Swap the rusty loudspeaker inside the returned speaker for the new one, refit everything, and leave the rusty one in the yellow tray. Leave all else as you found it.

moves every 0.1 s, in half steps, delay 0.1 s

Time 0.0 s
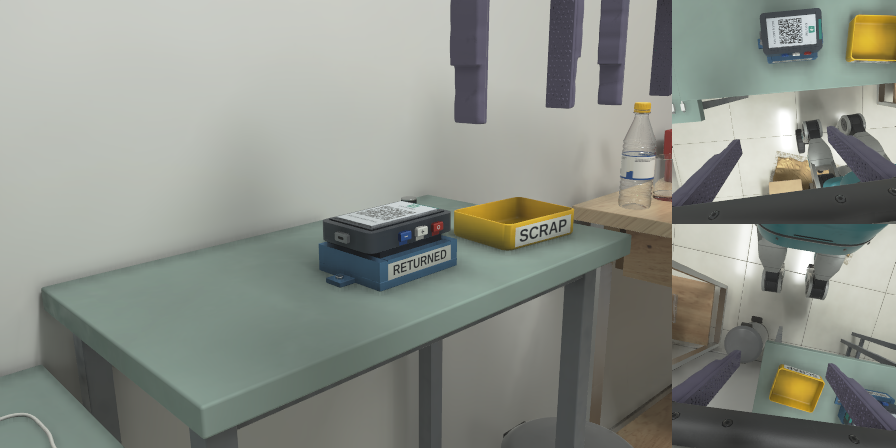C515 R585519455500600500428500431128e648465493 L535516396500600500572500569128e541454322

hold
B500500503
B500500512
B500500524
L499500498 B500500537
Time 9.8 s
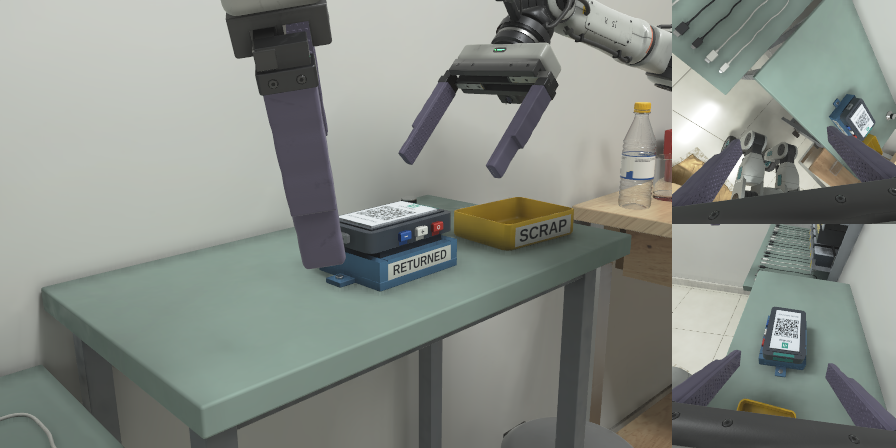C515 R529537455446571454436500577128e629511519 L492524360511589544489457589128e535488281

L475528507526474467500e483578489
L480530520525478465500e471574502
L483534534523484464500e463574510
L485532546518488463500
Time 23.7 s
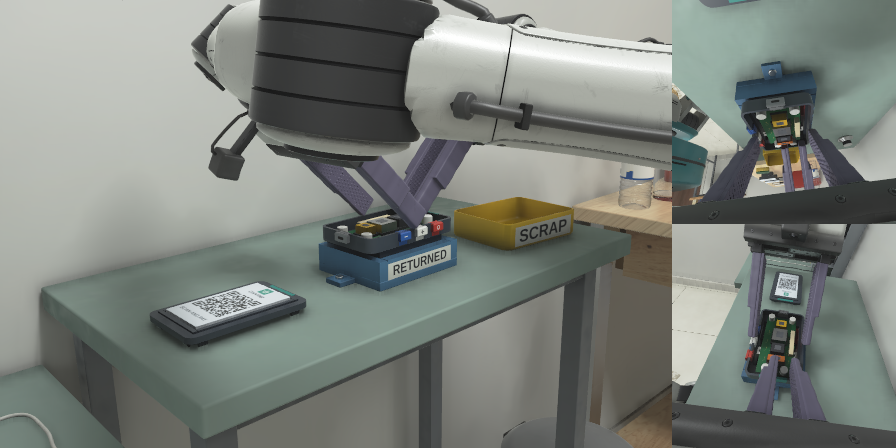C515 R516549448446571455435500576018e616517516 L511547440555569547436500576073e497503337

hold
hold
hold
hold
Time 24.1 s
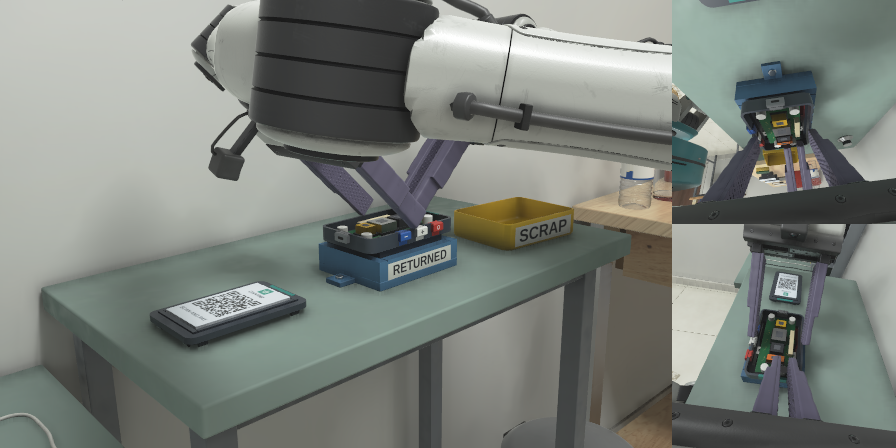C515 R516549449446571455436500576011e616517516 L511547440555569547436500576073e497503337

hold
R500494500
R500488500
R500482500
R498486501
R496486501
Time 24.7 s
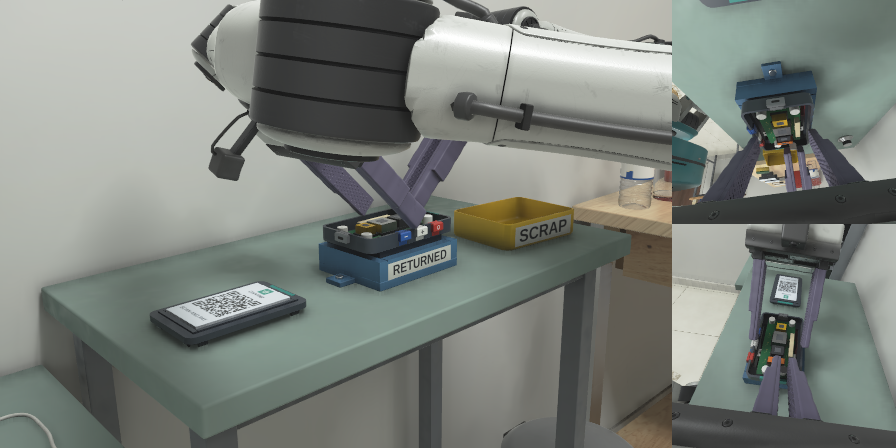C515 R516546448446571455435500576011e615516516 L511547440555569547436500576073e497503337

R498484501
R498490501
R498496501
hold
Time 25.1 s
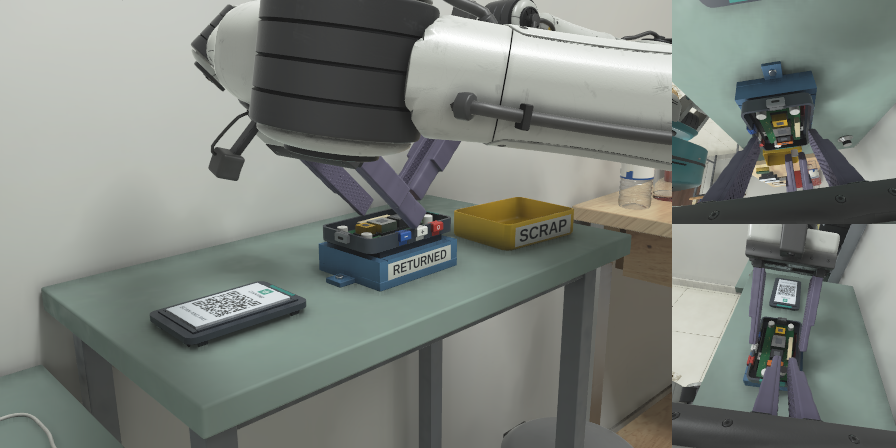C515 R516544448446571455435500576011e615514516 L511547440555569547436500576073e497503337

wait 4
R498504501
hold
R498502501
hold
hold
R492500524
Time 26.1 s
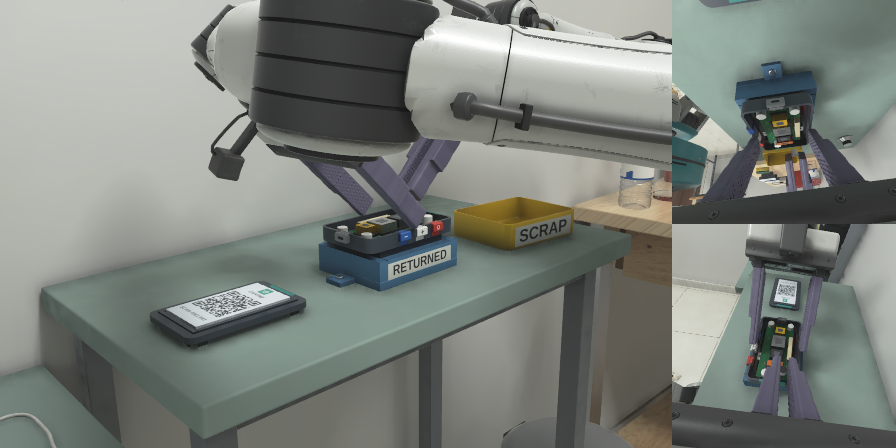C515 R516544448446571455435500576011e615515516 L511547440555569547436500576073e497503337

R487502550
R482504575
R480510587
R485540568
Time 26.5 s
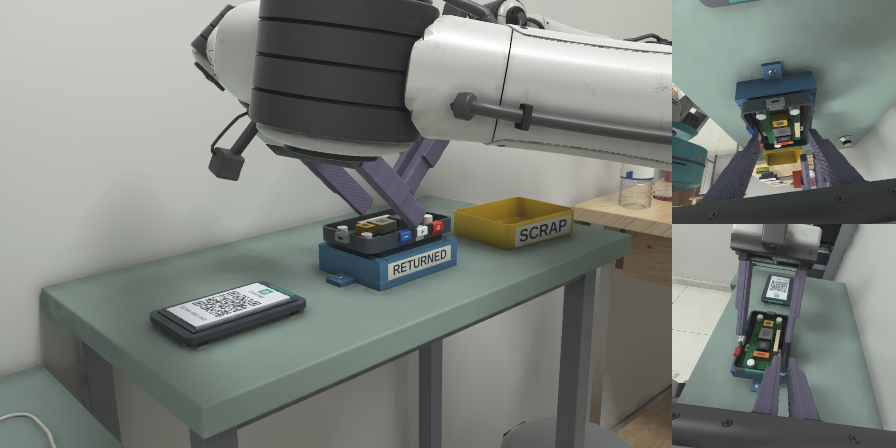C515 R513544460446571454435500576011e617517517 L511547440555569547436500576073e497503337

R491568538
R495568515
R498550505
R498538501e504508500
